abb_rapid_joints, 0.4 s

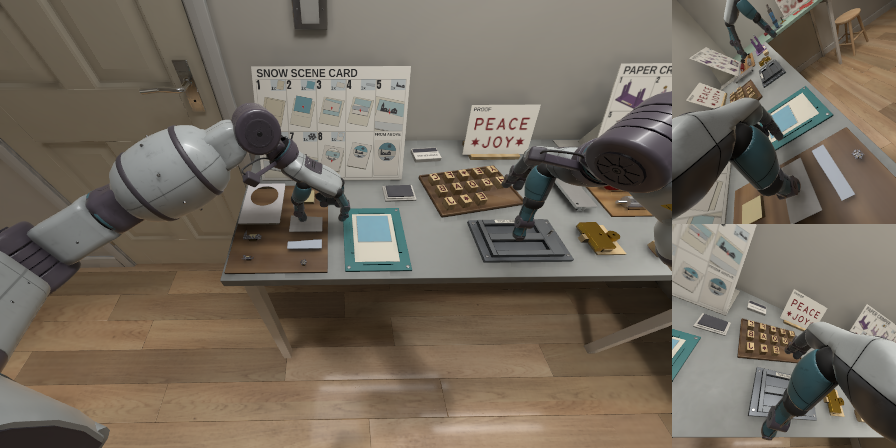R joints 77 53 -45 125 -136 90 -127, 680 -216 156, 0 0 -100, 100 0 0, 119, tips 21 -14 152, 30 130 154, 6 130 155. L joints 64 52 -39 115 81 -73 -29, 623 179 56, 0 0 -100, -29 96 0, 50, tips 22 -10 153, 22 -106 155, 8 -54 93. Torso joints 429. Base. Head 17 51. Camera 212 22 557, 61 18 -77, 29 -96 0
T_ROB_R: MoveAbsJ [77.0,52.9,-44.7,124.7,-135.5,90.2,-126.5], vmax, fine, tool0;
T_ROB_R: g_MoveTo 119.0;
T_ROB_R: Set_thumb [21.3,-13.5,151.9];
T_ROB_R: Set_index [30.0,129.6,153.6];
T_ROB_R: Set_middle [5.7,130.2,154.5];
T_ROB_L: MoveAbsJ [64.3,52.1,-38.5,114.6,81.4,-72.6,-28.6], vmax, fine, tool0;
T_ROB_L: g_MoveTo 49.6;
T_ROB_L: Set_thumb [21.5,-10.1,153.4];
T_ROB_L: Set_index [21.6,-105.8,154.6];
T_ROB_L: Set_middle [8.2,-54.4,92.8];
Set_torso [428.6];
Set_base [0.0,0.0,0.0];
Set_head [16.7,50.6];

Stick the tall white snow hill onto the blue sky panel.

T_ROB_R: MoveAbsJ [77.0,52.9,-44.8,124.7,-135.6,90.3,-126.6], vmax, fine, tool0;
T_ROB_L: MoveAbsJ [61.2,56.6,-36.2,114.9,84.6,-71.3,-32.2], vmax, fine, tool0;
T_ROB_L: g_MoveTo 46.3;
T_ROB_L: Set_thumb [21.6,-9.1,153.4];
T_ROB_L: Set_index [21.7,-102.9,154.7];
T_ROB_L: Set_middle [9.2,-54.4,92.8];
Set_base [-0.1,-0.2,0.0];
